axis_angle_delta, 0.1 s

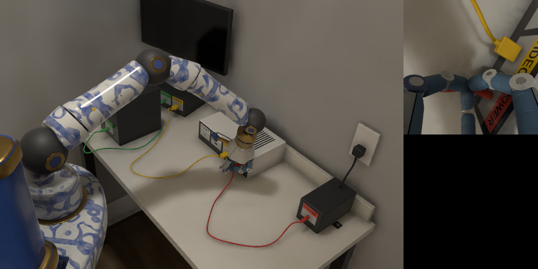R 392 -453 37, 25 15 -96, 70 -71 7, 4, tips 0 -12 134, 9 0 132, -8 0 132. Base. Camera -694 -416 1000, 79 5 -61, 10 -99 4

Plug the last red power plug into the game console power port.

position: 0.3 -0.3 0.1; rotation: -0.87 -0.49 0.09 0.3; gripper: 0.5; thumb: 0.0 0.0 -0.2; index: -0.2 1.2 -0.2; middle: 0.2 1.0 -0.4
base: 0.0 0.0 0.0
